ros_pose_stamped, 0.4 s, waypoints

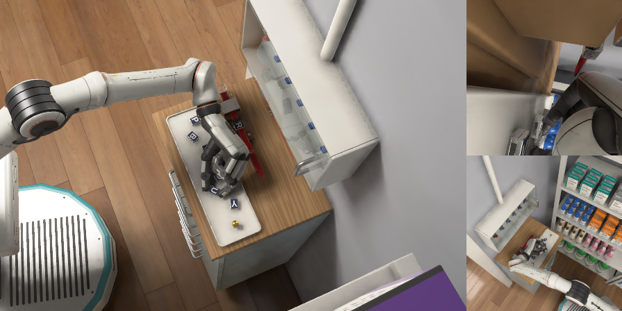R 721 -32 18, -44 -75 -50, 85 -52 3, 9, tips 20 44 177, 22 87 178, 9 61 99, -14 57 88, -30 57 79. Base. Camera 652 -423 1361, 9 33 -94, 99 -16 4
pose: {position: {x: 0.7207, y: -0.0318, z: 0.0185}, orientation: {x: 0.759, y: 0.417, z: -0.430, w: 0.255}}
gripper: {position: 0.0093}
thumb: {thumb_x: 0.0199, thumb_y: 0.0435, thumb_z: 0.1766}
index: {index_x: 0.0222, index_y: 0.0868, index_z: 0.1780}
middle: {middle_x: 0.0094, middle_y: 0.0614, middle_z: 0.0989}
ring: {ring_x: -0.0140, ring_y: 0.0572, ring_z: 0.0884}
little: {little_x: -0.0299, little_y: 0.0568, little_z: 0.0792}
base: {forward: 0.0000, left: 0.0000, turn_left: 0.000}

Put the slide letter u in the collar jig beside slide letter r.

pose: {position: {x: 0.7213, y: -0.0320, z: 0.0223}, orientation: {x: 0.763, y: 0.413, z: -0.428, w: 0.254}}
gripper: {position: 0.0000}
thumb: {thumb_x: 0.0219, thumb_y: 0.0515, thumb_z: 0.1746}
index: {index_x: 0.0231, index_y: 0.0806, index_z: 0.1760}
middle: {middle_x: 0.0095, middle_y: 0.0614, middle_z: 0.0933}
ring: {ring_x: -0.0140, ring_y: 0.0582, ring_z: 0.0831}
little: {little_x: -0.0299, little_y: 0.0582, little_z: 0.0751}
base: {forward: 0.0003, left: -0.0005, turn_left: 0.000}
